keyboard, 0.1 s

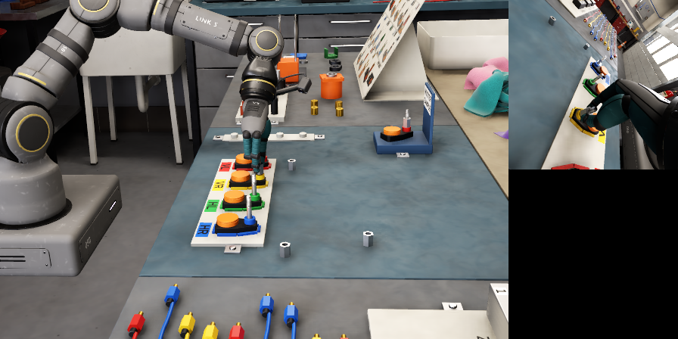R -10 424 1103, 0 100 0, -31 0 -95, 5, tips 13 26 104, 13 50 106, 6 38 52. Base. Camera 469, -1 37 93, 100 4 0

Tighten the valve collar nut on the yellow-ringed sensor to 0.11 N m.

> q5 z2 thumb 0 -2 0 index 0 1 0
